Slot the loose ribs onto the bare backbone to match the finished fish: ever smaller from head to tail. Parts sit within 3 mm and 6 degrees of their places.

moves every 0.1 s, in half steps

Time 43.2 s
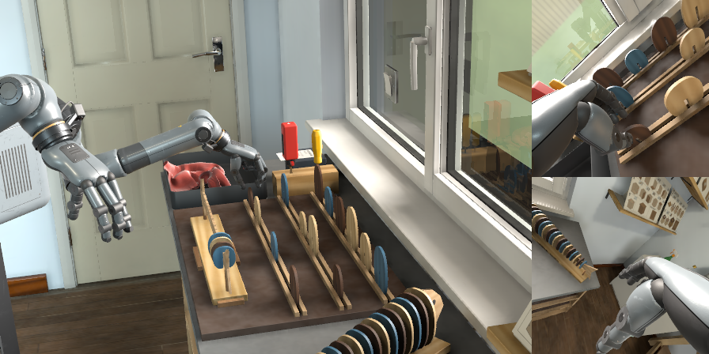C521 R424636561499600500580500440096t517487622i529606623m506607625r482607621e325622553 L476711802510599505402511486026t517474624i525432625m506432625r487459566e366686767

hold
hold
L502510502t500496500i500504500m500503500
L500520504t500494500i499506500m500505500
L500524504t500494500i499506500m500505500
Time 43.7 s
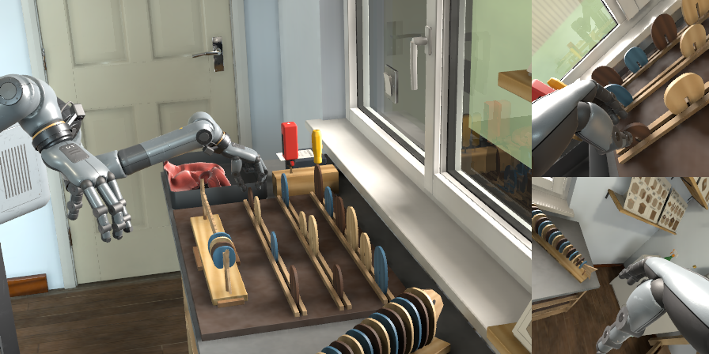C521 R424636561499600500580500440096t517487622i529606623m506607625r482607621e325622553 L476713802510599505402511486020t517472624i525435625m506434625r487459566e366686766

L500522502502500502500t500494500i499506500m500505500
L500512500t500495500i499506500m500505500
L500504500500500500500t500495500i499507500m500505500
Lt500495500i499507500m500505500
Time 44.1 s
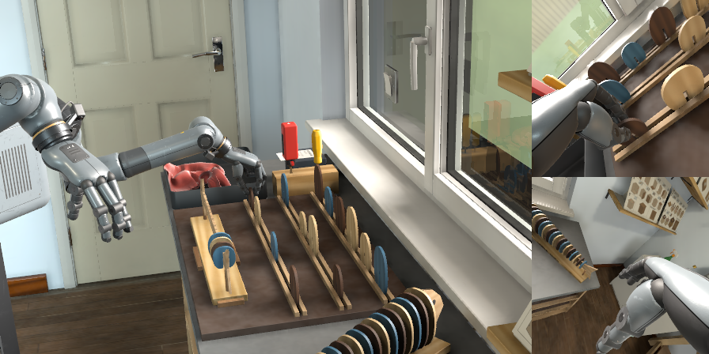C521 R424636561499600500580500440096t517487622i529606623m506607625r482607621e325622553 L476716802510599506402510486007t517465624i524442625m506440625r487459566e366687766

Lt500495500i499506500m500505500
L500498500t500500499i500502499m500505500
L500496500t500500499m500506499
L500486500t501489496i499508497m500503498
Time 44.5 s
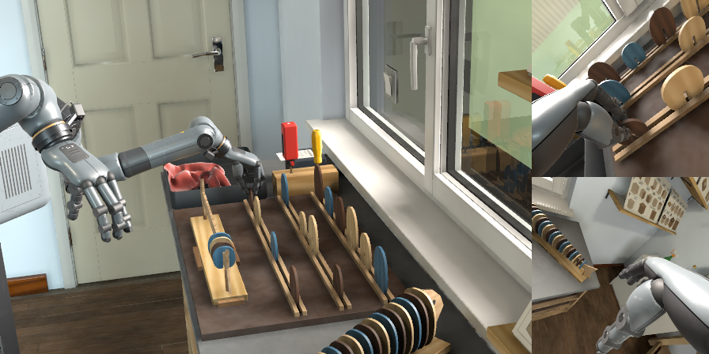C521 R424636561499600500580500440096t517487622i529606623m506607625r482607621e325622553 L476716802510599506402510486004t517465624i524445625m506445625r487459566e366687766

L500468500t503473490i499515495m500508495r500500498
L498442498500502500500t505461481i498521491m500513491r500500497
L496418490500504500500t506460479i498523489m500517490
L494404470500514500500i498524489r500500497
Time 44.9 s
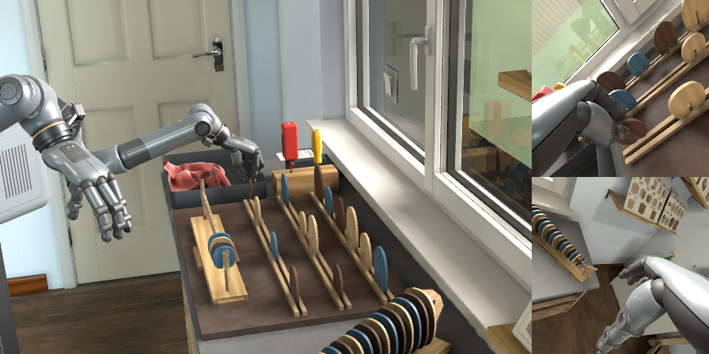C521 R424635561499600500580500440096t517487622i529606623m506607625r482607621e325622553 L476704801510599506401511487000t516462623i524446626m506445624r487459564e367683769

L490404446500526500500r500500497
L485414418498538500500
L481432396498548500500r500500497
L479458382498552500500
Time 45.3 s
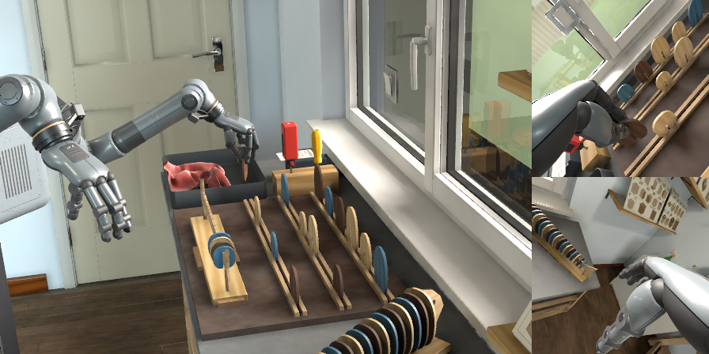C521 R424635561499600500580500440096t517487622i529606623m506607625r482607621e325622553 L473686785511599503401511513000t516462623i524446626m506445624r487459561e366679773

L479482378498554500500
L479496378498556500500t508461479r500499497
L479500378498558500500
L481498376496558500500
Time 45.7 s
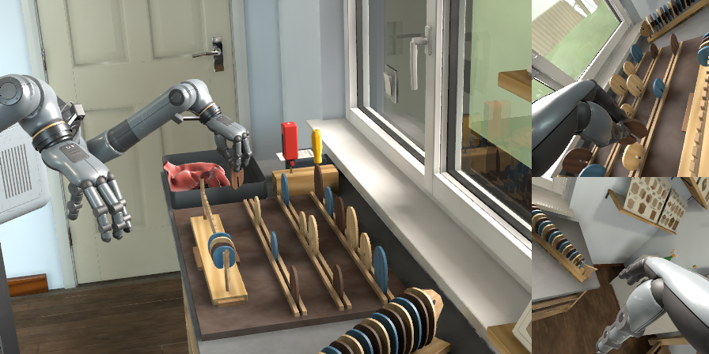C521 R424636561499600500580500440096t517487622i529606623m506607625r482607621e325622553 L469684761511599498412511547000t516462623i524446626m506445624r487459558e366679773

L481498376496556500500
L481500378496556500500t508462479i498524488r500499499
L479500378498556500500
L481500376498556498500
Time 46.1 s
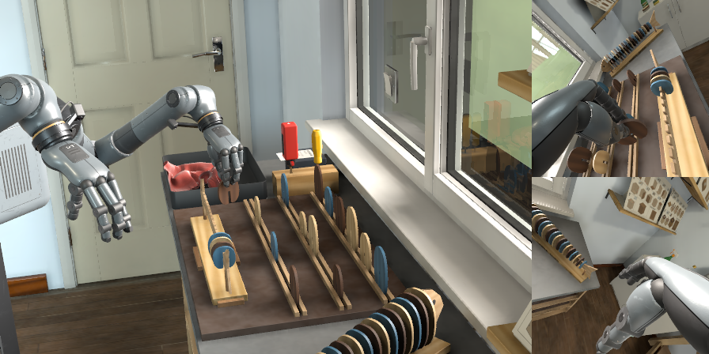C521 R424635561499600500580500440096t517487622i529606623m506607625r482607621e325622553 L465684731509599492444511582000t516462624i524446626m506445624r486458556e373679772

L481502378496554500500
L483510390496550500500
L485518406498542500500
L490522434498530500500
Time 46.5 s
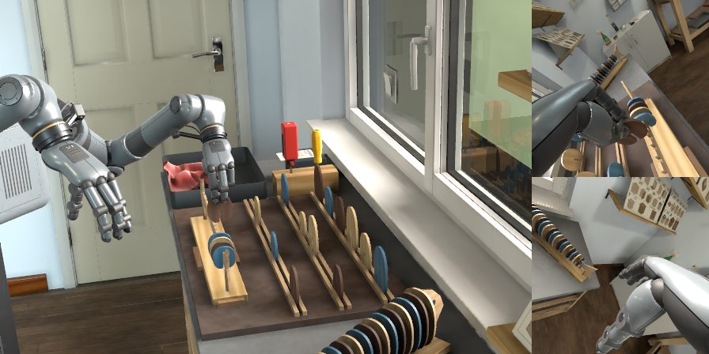C521 R424636561499600500580500440096t517487622i529606623m506607625r482607621e325622553 L461686707505599489477512597000t516462624i524446626m506445624r486457556e384679771

L494518462498518500500
L498510482498508500500
hold
hold
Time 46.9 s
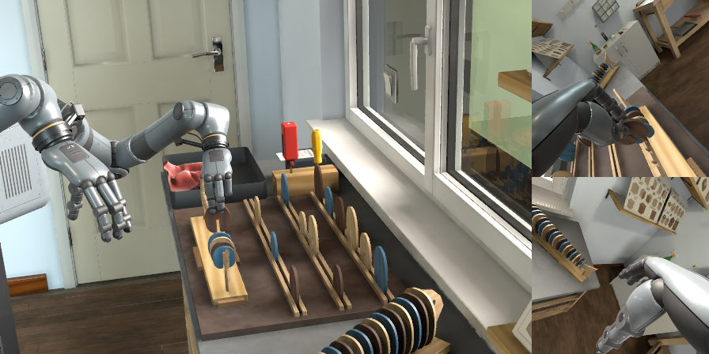C521 R424635561499600500580500440096t517487622i529606623m506607625r482607621e325622553 L460689701504599487485513598000t516462624i524446626m506445624r486457556e387679770

hold
L498502500496492500500
L498508500492484500500
L498520502494488500500
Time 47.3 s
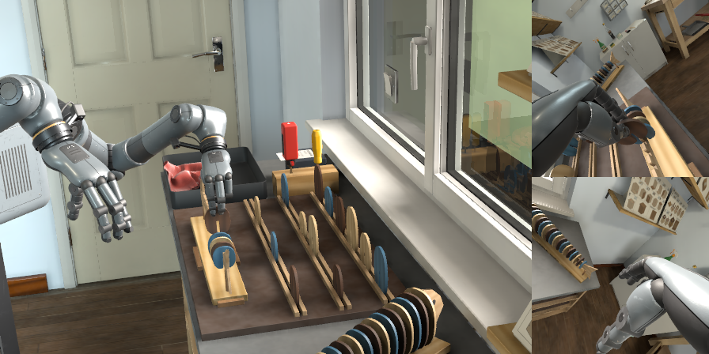C521 R424636561499600500580500440096t517487622i529606623m506607625r482607621e325622553 L460690701505599484478516596000t516462624i524446626m506445624r486457556e384681769

L500532502
L500540500
L500542498
L500534500
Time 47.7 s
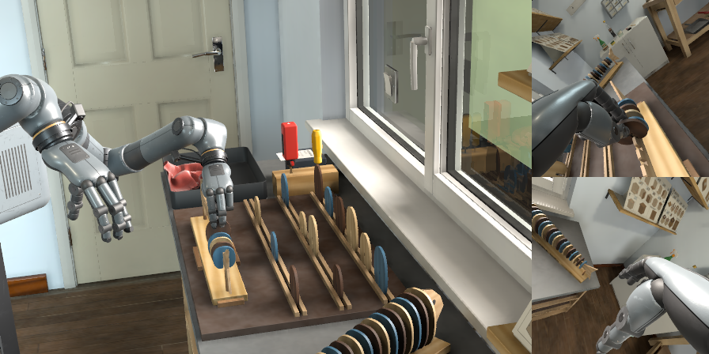C521 R424636561499600500580500440096t517487622i529606623m506607625r482607621e325622553 L460697701505599484478517596000t516462624i524446626m506445624r486457556e380683769

L500520500
L500508500
L500502500
hold
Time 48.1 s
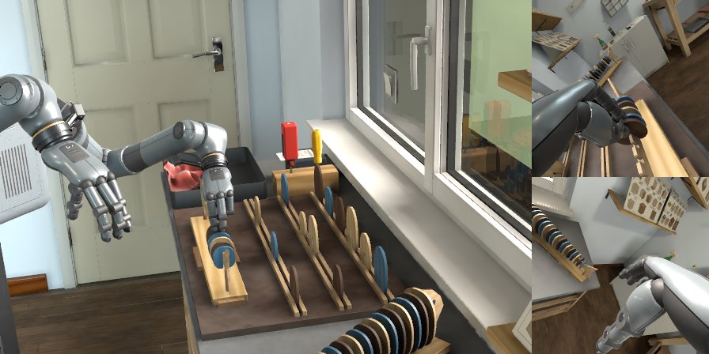C521 R424635561499600500580500440096t517487622i529606623m506607625r482607621e325622553 L460700701505599484478517596000t516462624i524446626m506445624r486457556e379683768

hold
Lt509462479
hold
Lt507470486i498518492m500513493
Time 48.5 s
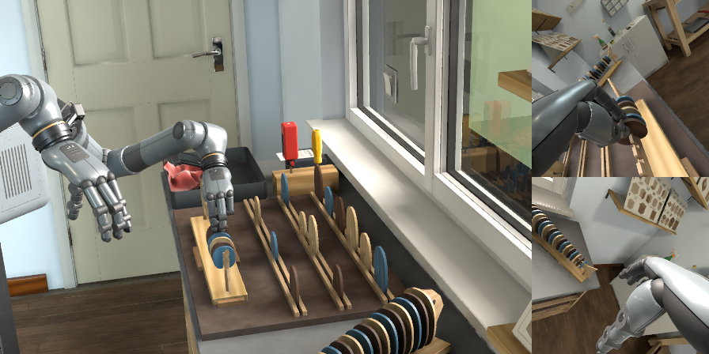C521 R424635561499600500580500440096t517487622i529606623m506607625r482607621e325622553 L460700701505599484478517596000t517462624i524446626m506446624r486457556e379683768

L500502500t502489497i499507498m500505498
Lt499500500i500499500m500499500
L500502500t499501500m500499500
Lt499501499i500498499m500498499
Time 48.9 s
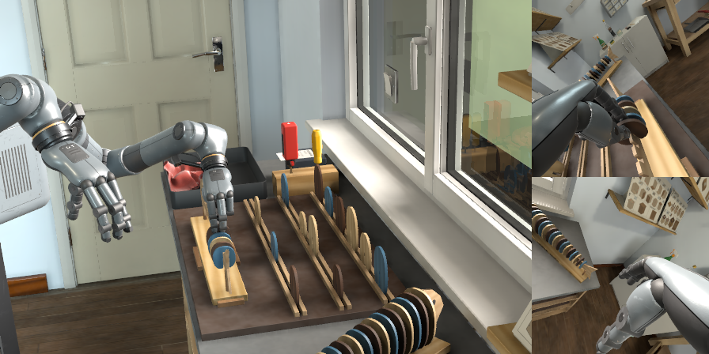C521 R424635561499600500580500440096t517487622i529606623m506607625r482607621e325622553 L460701702505599484478517596004t516464624i524444626m506444625r486457556e379683768

Lt500502499i500498499m500498499
L498496502t500505499i501493499m500494499r500501502
L498492504t501505500m500494501r500501505
L498490504t501502500i500496500m500497501r500503506
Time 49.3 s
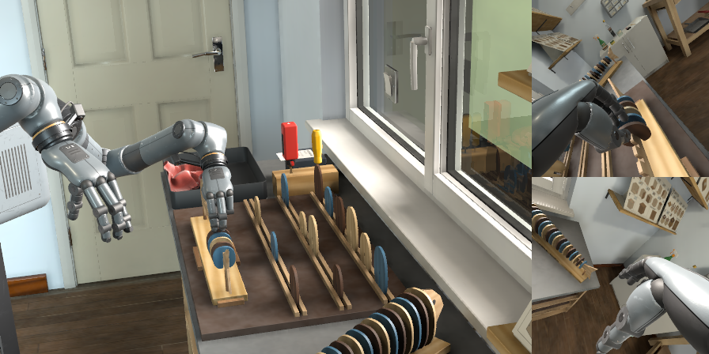C521 R424636561499600500580500440096t517487622i529606623m506607625r482607621e325622553 L460700702505599484478517596014t516469623i525438625m506438624r487458559e379683768

L500492502r500502506
Lr500501505
Li500501500m500501500r500500504
hold
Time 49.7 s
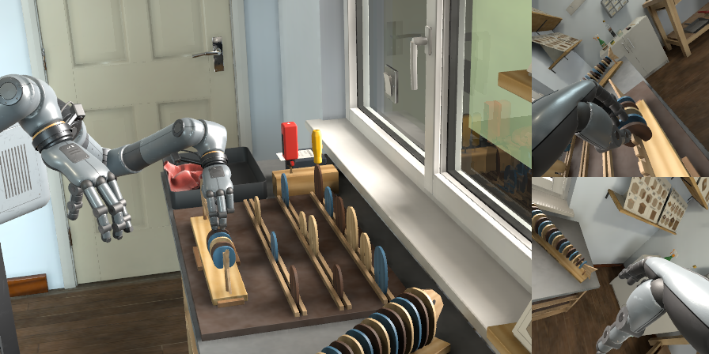C521 R424636561499600500580500440096t517487622i529606623m506607625r482607621e325622553 L460699702505599484478517596013t517468623i525439625m506439625r487460565e379683769

Lt500503501i500497500m500497500
L500492500t500507501i501493500m500493500r500500501
L500482502t500506500
L506480506500494502500
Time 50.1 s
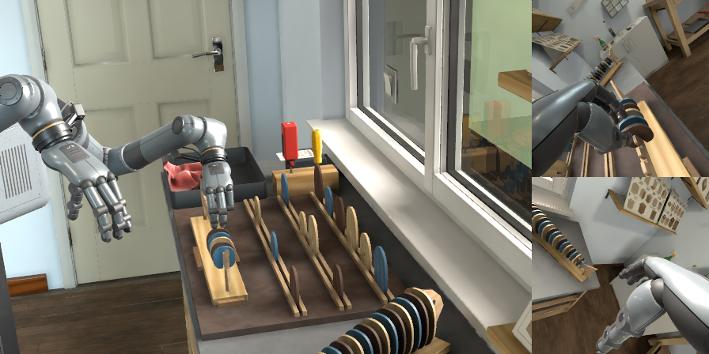C521 R424636561499600500580500440096t517487622i529606623m506607625r482607621e325622553 L460696702505599484477517596024t517474624i525433625m506433625r487460567e380682769

L516484514500486502500
L530492530500474500500
L544498544502462500500
L556500554502454502500
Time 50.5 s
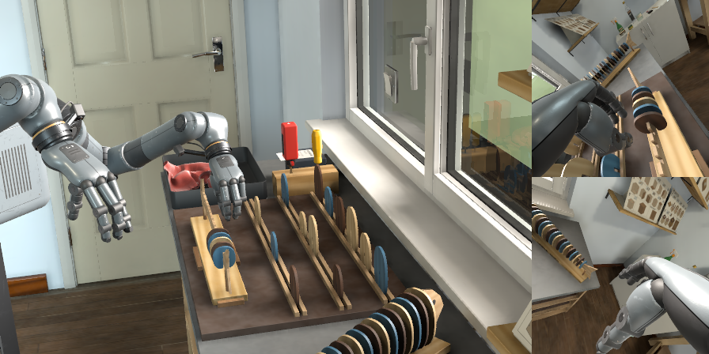C521 R424635561499600500580500440096t517487622i529606623m506607625r482607621e325622553 L468695710507599486456516589026t517474623i525432625m506432625r487460567e379682769

L564500560502448502500
L566500562502444502500
L568500562504444500500
L568500562504444500500
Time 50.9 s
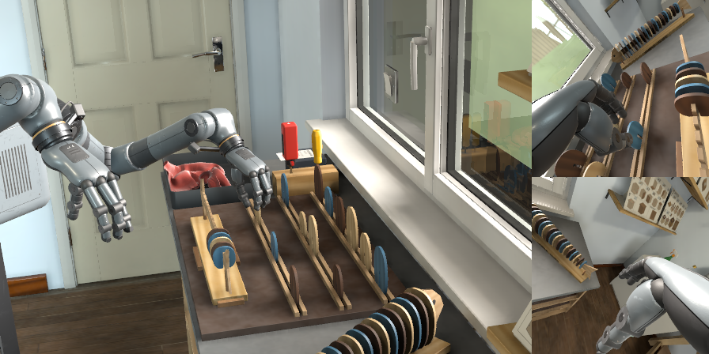C521 R424635561499600500580500440096t517487622i529606623m506607625r482607621e325622553 L483695724511599492424513564026t517474623i525432625m506432625r487460567e381682769

L566502562502444500500
L566504562502444502500
L568508562504442502500
L570524562504442500500
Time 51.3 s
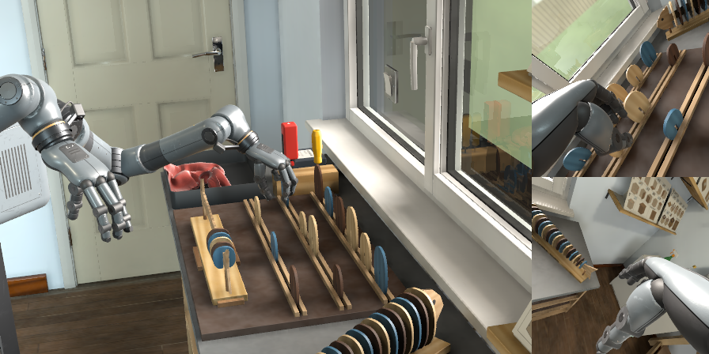C521 R424635561499600500580500440096t517487622i529606623m506607625r482607621e325622553 L497696738511599498404512526026t517474623i525432625m506432625r487460567e387682767

L568540562504444500500
L562554556504450500500
L552558546504458500500
L536548532502470500500
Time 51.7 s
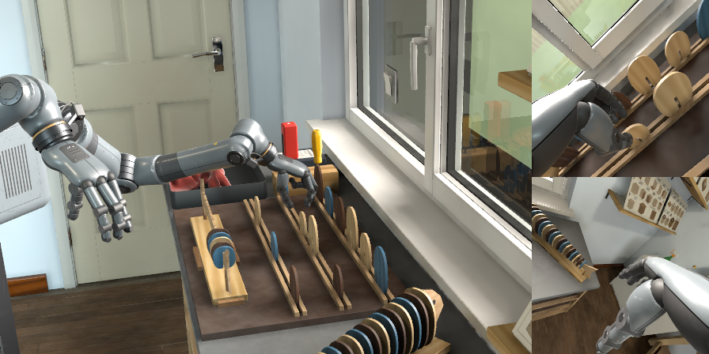C521 R424636561499600500580500440096t517487622i529606623m506607625r482607621e325622553 L509706749511599503401511495026t517474623i525432625m506432625r487460567e395685761

L522530520502480500500
L510514508
hold
hold
hold
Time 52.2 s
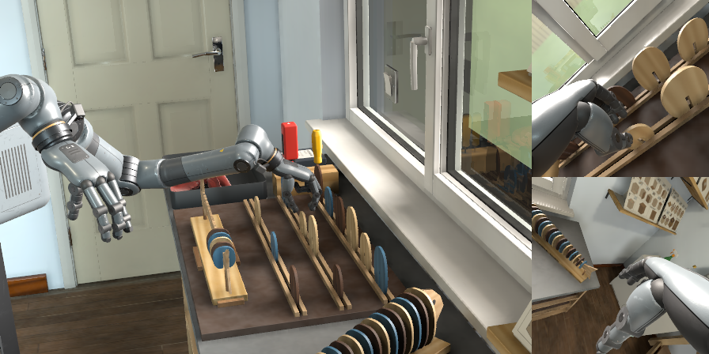C521 R424635561499600500580500440096t517487622i529606623m506607625r482607621e325622553 L512710751510599505402511487026t517474623i525432625m506432625r487460567e397686759

L498512500t500495500i499506500m500505500
L498522500500498498500
L498526500i499507500m500506500
L498522500t500496500i499507499m500506499
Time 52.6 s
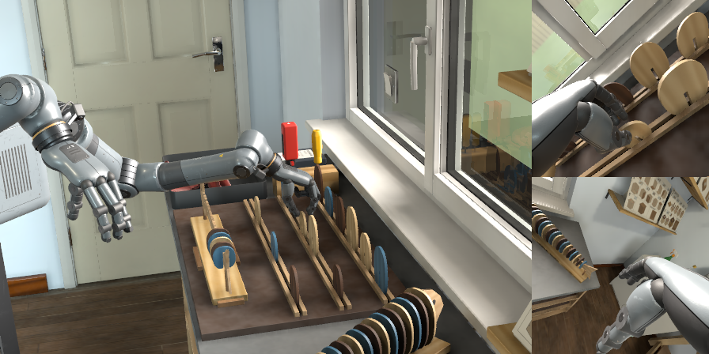C521 R424636561499600500580500440096t517487622i529606623m506607625r482607621e325622553 L512713751511599505402512486017t517470623i525437625m506436625r487460567e396688758

L500514500t500496500i499507499m500506499
Li499506500m500505500
L500500500t500496500i500505500m500504500
Lt500496500i500505500m500504500
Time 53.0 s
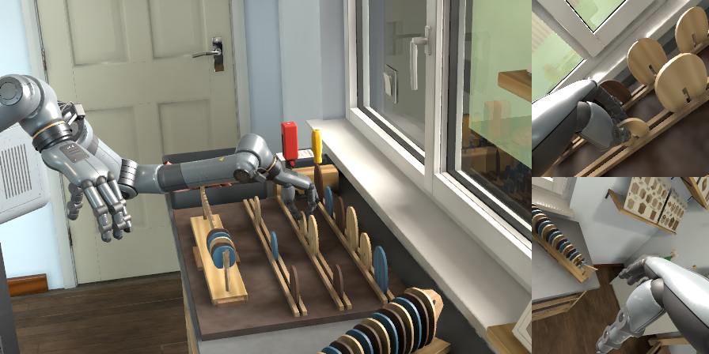C521 R424636561499600500580500440096t517487622i529606623m506607625r482607621e325622553 L512716751511599505402512486006t517466623i524445625m506443624r487460567e395688757

Lt500496500m500505500
L500498500t500501500i500501499
L500486500t501492498i500505498m500502499
L498468500500502500500t503476491i499512495m500508495r500500498
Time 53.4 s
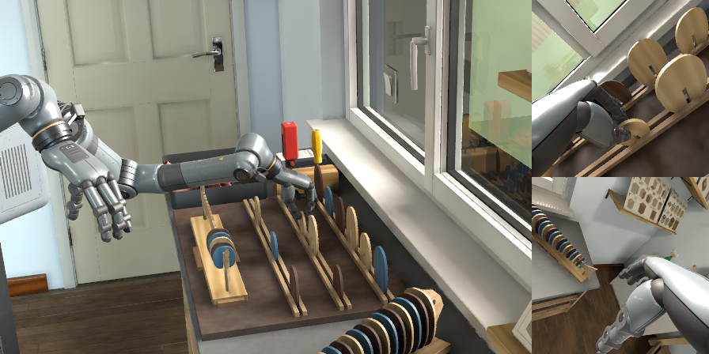C521 R424636561499600500580500440096t517487622i529606623m506607625r482607621e325622553 L512715751511599505402512486003t517466624i524446625m506447625r487460567e396688758

L492440494500506500500t505463482i499518492m500514491r500500497
L484418488500514500500t506462480i498520490m500516490
L470406476500526500500i498522490m500517490r500500497
L454406466500536500500r500500497
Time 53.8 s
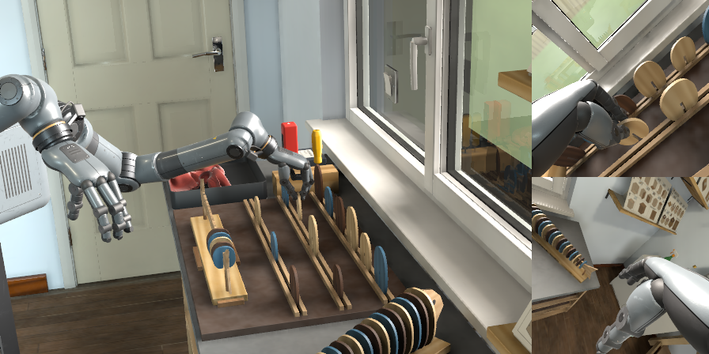C521 R424636561499600500580500440096t517487622i529606623m506607625r482607621e325622553 L508699748512599504401512497000t516462623i524446625m506447624r487460564e396684762

L444422456500546500500
L438446450498554500500i498522489r500500497
L436470446498556500500
L434490446498556500500
